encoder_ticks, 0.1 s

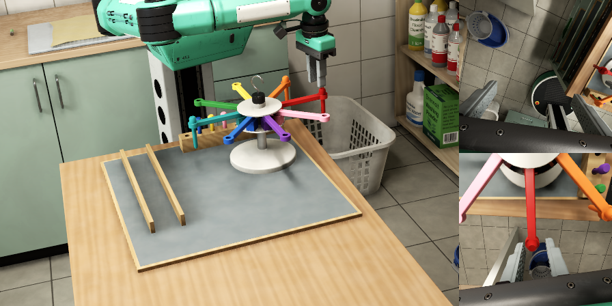R joints 101 4 -92 82 -80 89 -14, 567 106 1050, 0 0 -100, -100 -3 0, 30. L joints 131 52 -109 91 -65 104 -142, 569 349 1238, 0 0 -100, 0 -100 0, 110. Torso joints 625. Base. Camera 2109 -819 1794, -81 35 -46, 44 89 -9
3194,2090,997,2977,1143,3066,1892,30,3541,2639,811,3086,1308,3230,435,110,625,0,0,2048

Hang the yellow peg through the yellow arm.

3204,2152,1006,3076,1150,3070,1913,30,3541,2638,811,3086,1308,3229,436,110,625,0,0,2048
